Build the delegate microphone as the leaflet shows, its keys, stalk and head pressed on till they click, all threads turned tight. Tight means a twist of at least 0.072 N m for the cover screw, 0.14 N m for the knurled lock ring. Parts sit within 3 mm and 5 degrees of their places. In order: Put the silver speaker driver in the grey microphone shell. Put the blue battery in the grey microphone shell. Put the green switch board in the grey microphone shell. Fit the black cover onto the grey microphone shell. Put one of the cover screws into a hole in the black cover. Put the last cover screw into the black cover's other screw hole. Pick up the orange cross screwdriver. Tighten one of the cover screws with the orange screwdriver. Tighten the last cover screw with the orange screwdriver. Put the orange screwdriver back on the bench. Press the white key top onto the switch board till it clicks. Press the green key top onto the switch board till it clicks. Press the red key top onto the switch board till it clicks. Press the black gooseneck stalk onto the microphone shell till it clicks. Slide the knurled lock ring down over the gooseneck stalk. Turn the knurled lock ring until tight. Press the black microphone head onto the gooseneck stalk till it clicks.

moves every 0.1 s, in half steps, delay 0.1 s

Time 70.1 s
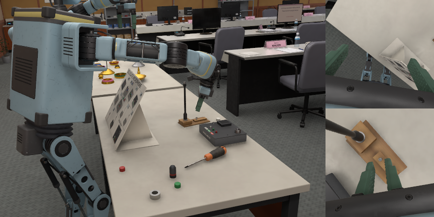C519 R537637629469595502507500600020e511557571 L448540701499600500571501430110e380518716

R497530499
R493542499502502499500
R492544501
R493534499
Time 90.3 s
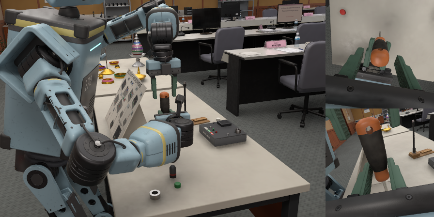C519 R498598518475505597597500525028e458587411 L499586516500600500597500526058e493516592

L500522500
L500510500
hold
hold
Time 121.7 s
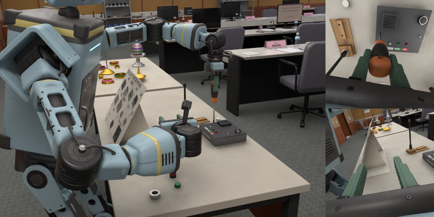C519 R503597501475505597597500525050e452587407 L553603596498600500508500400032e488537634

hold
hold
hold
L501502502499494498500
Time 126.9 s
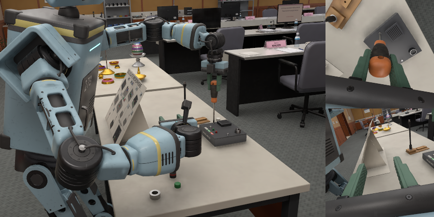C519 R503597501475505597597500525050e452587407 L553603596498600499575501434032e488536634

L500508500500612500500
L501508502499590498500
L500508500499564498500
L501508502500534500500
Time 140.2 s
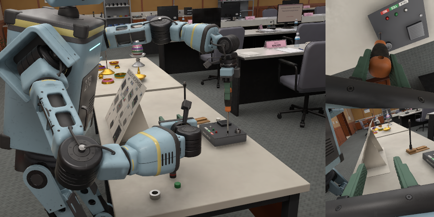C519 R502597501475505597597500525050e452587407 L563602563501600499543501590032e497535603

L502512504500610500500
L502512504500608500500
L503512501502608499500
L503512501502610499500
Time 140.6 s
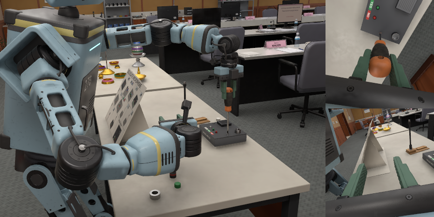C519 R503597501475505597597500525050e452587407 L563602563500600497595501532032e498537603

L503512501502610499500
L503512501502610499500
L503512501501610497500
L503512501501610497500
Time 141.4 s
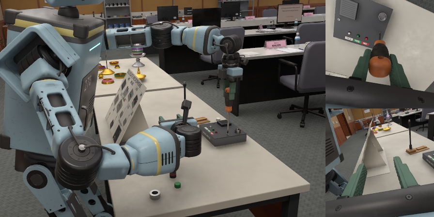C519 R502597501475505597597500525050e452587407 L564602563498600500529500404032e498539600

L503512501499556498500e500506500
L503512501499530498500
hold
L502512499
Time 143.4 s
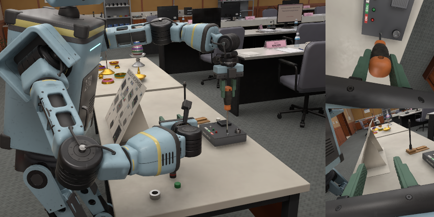C519 R503597501475505597597500525050e452587407 L563601563500600498594501533032e497536604

L500502500500384500500
L499502498498384501500
L499500498498384501500e500486494
L499500498498384501500
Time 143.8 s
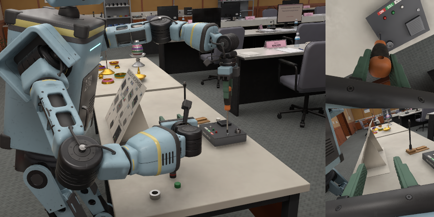C519 R503597501475505597597500525050e452587407 L563601563501600498537501593032e497534604

L499498498501384502500
L499502498501386502500
L501500497500386500500
L504500498500384500500
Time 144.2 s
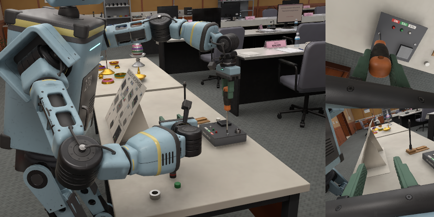C519 R503597501475505597597500525050e452587407 L563601563501600500455500589032e497532602

L504498498498384501500
L502500499498386501500
L503500501500388500500e498490486
L501502502500396500500
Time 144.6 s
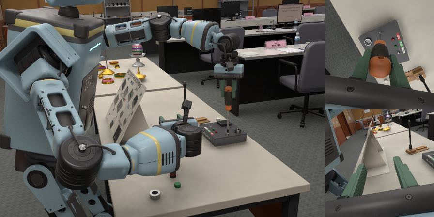C519 R503597501475505597597500525050e452587407 L563601562501600501403500525032e497531600

L500506500500426500500
L500512500498466501500
L500512500500518500500
L501508502500562500500
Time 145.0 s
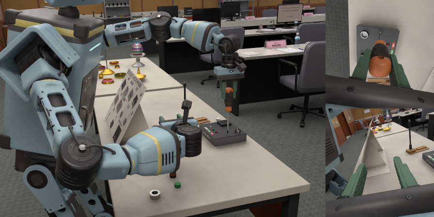C519 R503597501475505597597500525050e452587407 L563602563500600501401500483032e497530598

L501508502500592500500
L501508502500606500500
L498508501502612499500
L498508501502614499500
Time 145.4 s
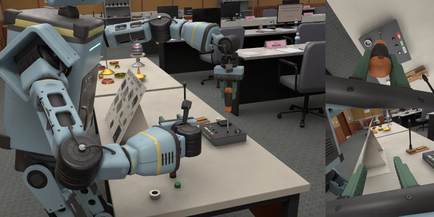C519 R503597501475505597597500525050e452587407 L563603563501600501412500548032e497532599

L499508503500614500500
L499508503500614500500
L499508503502612499500
L501508502502612499500
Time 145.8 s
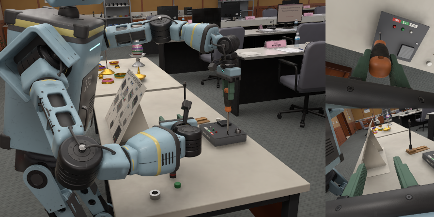C519 R503597501475505597597500525050e452587407 L563603563502600499476501597032e497533602

L501508502502614499500e501508502
L501508502502614499500e501506502
L501508502502614499500e501510502
L502508504500614500500e501514502
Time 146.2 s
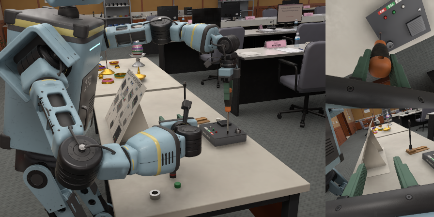C519 R503597501475505597597500525050e452587407 L563603563501600498555501584032e497535603

L502508504500614500500
L501508502502612499500
L501508502502612499500
L503508501502614499500
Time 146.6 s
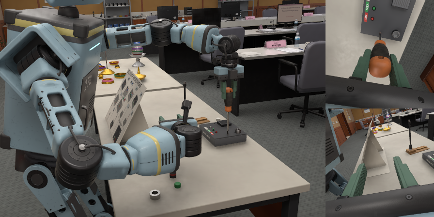C519 R503597501475505597597500525050e452587407 L563603563500600498599501517032e497537603

L503508501502614499500
L501508502502614499500
L501508502502612499500
L503508501502612499500
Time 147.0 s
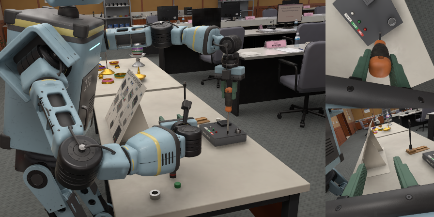C519 R503597501475505597597500525050e452587407 L564603563498600498579501439032e498539601

L503508501502614499500
L501508502501610497500
L500508500501588497500
L503508501502560499500
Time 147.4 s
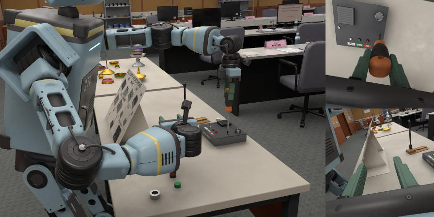C519 R503597501475505597597500525050e452587407 L564603563498600500513500401032e498540600

L503508501502532499500
hold
hold
hold
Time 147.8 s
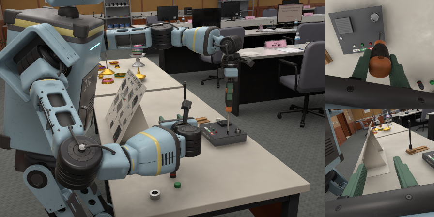C519 R503597501475505597597500525050e452587407 L564603563498600500494500400032e498541600

L501502502500492500500
L501498502500480500500
L501492502500454500500
L501490502500428500500e499484503
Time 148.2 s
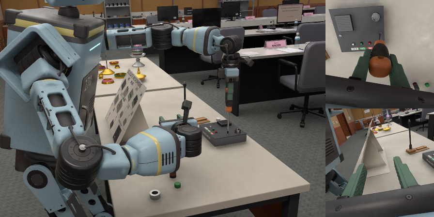C519 R503597501475505597597500525050e452587407 L564602563498600500505500400032e498541600

L499492503500404500500
L496498502500390500500
L498498501500386500500
L499500503500386500500
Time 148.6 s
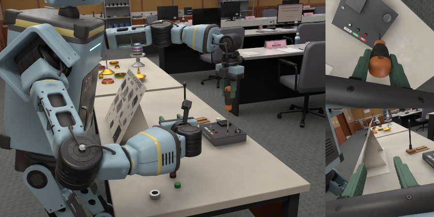C519 R503597501475505597597500525050e452587407 L563601563498600499570500428032e498538602

L496502502498386501500
L496500500498388501500
L497500499498388501500
L497500499500388500500
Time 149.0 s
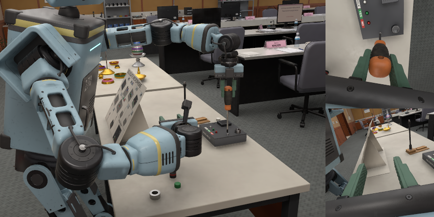C519 R503597501475505597597500525050e452587407 L563601563499600498600501504032e497537604

L500500500500384500500e497486499
L499500498498382501500
L499500498498382501500
L497502499499382503500
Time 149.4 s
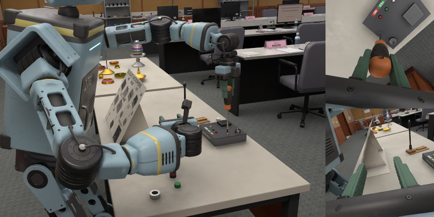C519 R503597501475505597597500525050e452587407 L563601563501600498563501578032e497534604

L499498498500382500500
L501498497500382500500
L501500497498382501500e501488487
L501500497498380501500
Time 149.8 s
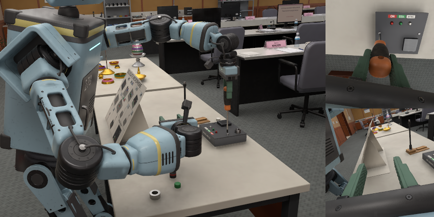C519 R503597501475505597597500525050e452587407 L563601563502600500481501598032e497533603

L502500499500380500500
L502500499501382502500
L502500499499382503500
L502500499498382501500
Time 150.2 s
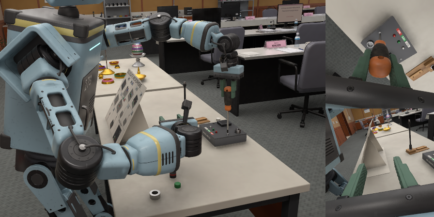C519 R503597501475505597597500525050e452587407 L563601562501600501412500548032e497531600

L503502501500396500500
L501506502500418500500
L500510500500464500500
L500512500500516500500
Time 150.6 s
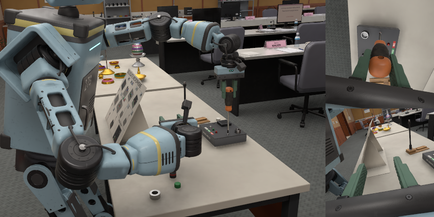C519 R503597501475505597597500525050e452587407 L563602563500600502402500482032e497531598

L500510500500562500500
L499508503500594500500
L498508501500610500500e500502511
L498508501502616499500
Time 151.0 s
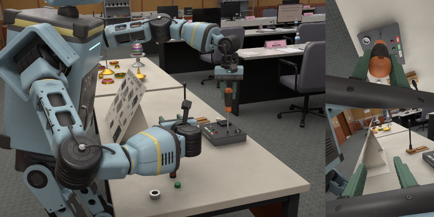C519 R503597501475505597597500525050e452587407 L563603563501600501405500531032e497532599

L498508501502616499500
L501508502500616500500
L501508502500616500500
L499508503502618499500
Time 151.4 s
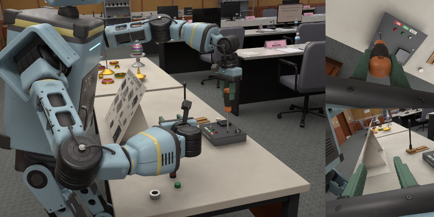C519 R503597501475505597597500525050e452587407 L563603563501600500459501591032e497533601

L499508503502618499500
L501508502500616500500
L501508502500616500500
L501508502502616499500
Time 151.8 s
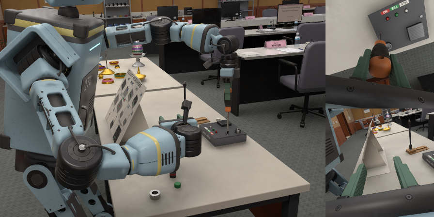C519 R503597501475505597597500525050e452587407 L563603563501600498542501591032e497535603

L501508502502616499500
L501508502502616499500
L501508502502616499500e501506493
L503508501502616499500e501506491
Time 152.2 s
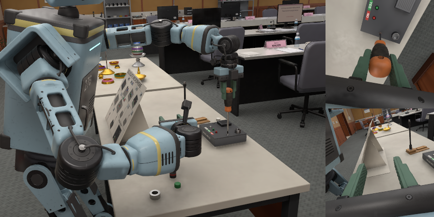C519 R503597501475505597597500525050e452587407 L563603563500600498596501529032e497537603

L503508501502616499500e503510490
L503508501502616499500e501512493
L503508501502616499500e502510495
L503508501502616499500e502508495
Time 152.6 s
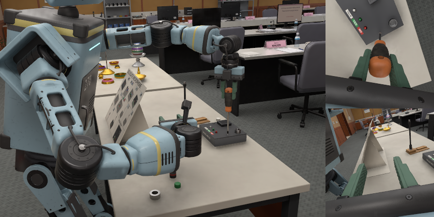C519 R503597501475505597597500525050e452587407 L564603563498600498585501448032e498538601

L503508501502616499500
L503508501502616499500
L503508501502598499500
L500508500501572497500
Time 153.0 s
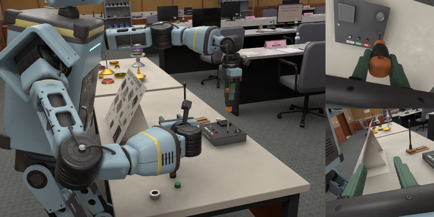C519 R503597501475505597597500525050e452587407 L564603563497600500519500402032e498540600

L500508500501542497500
L503508501500518500500
hold
hold
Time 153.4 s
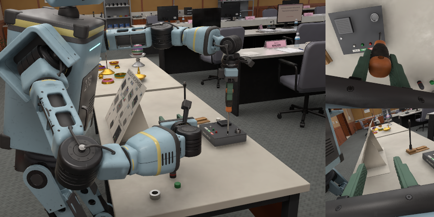C519 R503597501475505597597500525050e452587407 L564603563497600500493500400032e498540600

L500502500501492497500
L501498502501480497500
L502492504500454500500
L502490504500426500500
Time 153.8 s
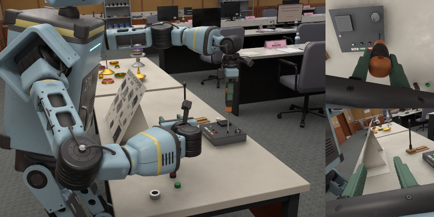C519 R503597501475505597597500525050e452587407 L564603563498600500504500400032e498540601

L498492501500404500500
L496498502500390500500
L498500501500386500500
L498500501498386501500e499488507
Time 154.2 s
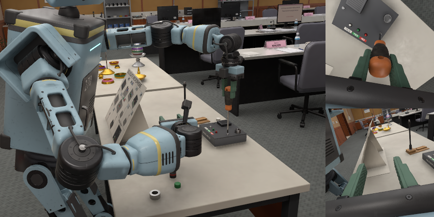C519 R503597501475505597597500525050e452587407 L563601563498600499570501428032e498539602

L498500501498388501500
L496500502498388501500
L496502500500386500500
L497500499500386500500
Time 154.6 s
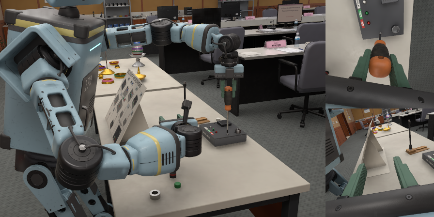C519 R503597501475505597597500525050e452587407 L563601563499600498600501504032e498537603

L499498498498386501500
L499500498498384501500
L499500498500382500500e498486494
L499500498501382502500
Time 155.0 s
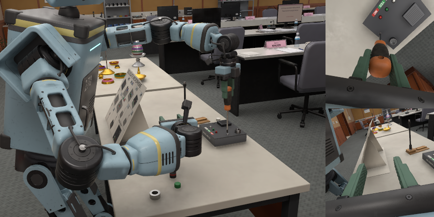C519 R503597501475505597597500525050e452587407 L563601563501600498563501578032e497535604

L499498498498382501500
L499502498498382501500
L501500497500380500500
L501500497501380502500
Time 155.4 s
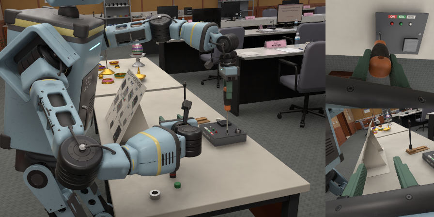C519 R503597501475505597597500525050e452587407 L563601563502600499481501598032e497533603

L502500499498382501500e503490486
L502500499498382501500
L502498499500382500500
L503500501501382502500
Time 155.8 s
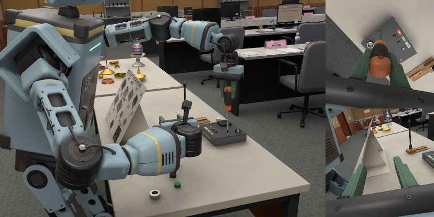C519 R503597501475505597597500525050e452587407 L563601562501600501412500548032e497531600

L503502501500396500500
L500508500500418500500
L500510500500464500500
L501512502500516500500
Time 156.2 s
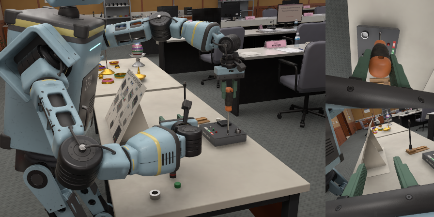C519 R503597501475505597597500525050e452587407 L563602563500600502402500482032e497530598

L501510502500562500500
L501510502500594500500
L498508501502610499500
L498508501502616499500
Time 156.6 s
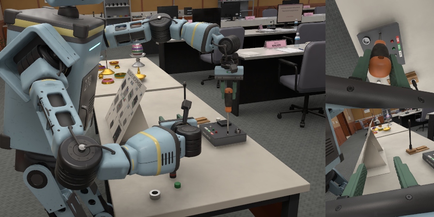C519 R503597501475505597597500525050e452587407 L563603563500600501405500531032e497532599

L499508503500616500500e500504511
L499508503500616500500
L501508502502616499500
L501508502502616499500
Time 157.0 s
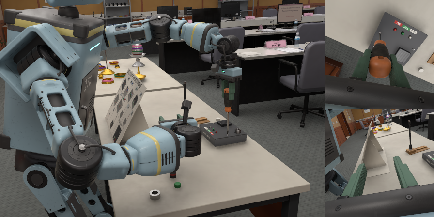C519 R503597501475505597597500525050e452587407 L563603563502600500460501592032e497532601

L501508502502616499500
L499508503500616500500
L502508504500616500500
L502508504502616499500
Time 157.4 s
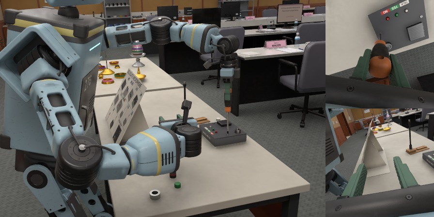C519 R503597501475505597597500525050e452587407 L563603563501600498542501591032e497535603

L501508502502618499500
L501508502502618499500
L501508502502616499500
L501508502502616499500
